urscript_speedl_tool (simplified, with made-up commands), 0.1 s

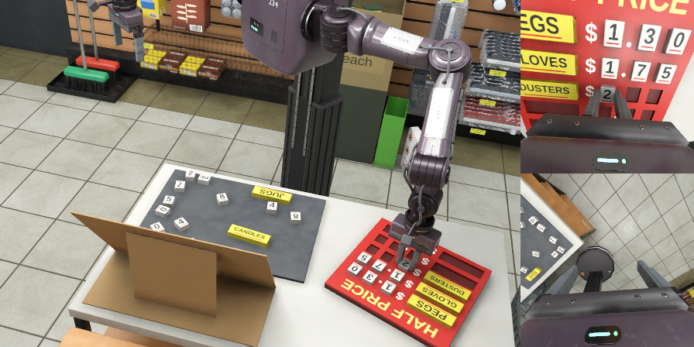R -335 753 1501, 0 100 0, -64 0 77, 110. L 416 1051 998, 0 100 0, -81 0 59, 25. Base. Camera 1084, 3 62 78, 100 -5 0

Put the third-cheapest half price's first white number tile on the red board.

right: speedl(in_tool([0.000, 0.000, 0.000, 0.00, 0.00, 0.00]), a=5)
right: rq_move(0)
left: speedl(in_tool([0.000, 0.000, 0.000, 0.00, 0.00, 0.00]), a=5)
left: rq_move(174)
set_base([0.000, 0.000, 0.00])
